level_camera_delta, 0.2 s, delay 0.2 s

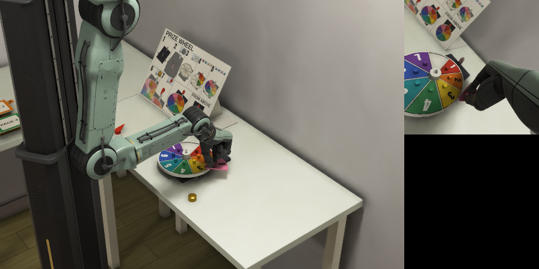R 34 1292 1736, 0 100 0, 58 0 82, 0, tips 20 42 148, 22 68 150, 8 53 78, -13 50 70. Base. Camera 1367, 0 56 83, 100 0 0

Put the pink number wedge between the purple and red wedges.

R460478556500446501500t501505499i501494498m500501497r500501497 B500500500
